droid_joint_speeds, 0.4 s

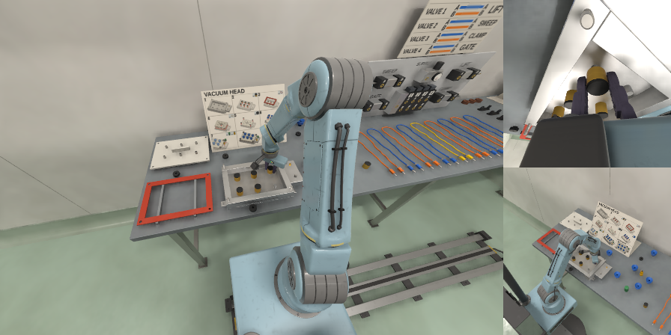R joints 12 29 13 118 -21 39 42, 498 -12 48, 1 0 -100, -69 -73 -1, 27. Torso joints 499. Base. Camera 16 168 624, 65 -14 -75, -21 -98 0

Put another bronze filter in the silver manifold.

[-0.02, 0.06, -0.03, 0.02, 0.00, -0.10, 0.05, 0.76, 0.000, 0.000, 0.000, 0.000]
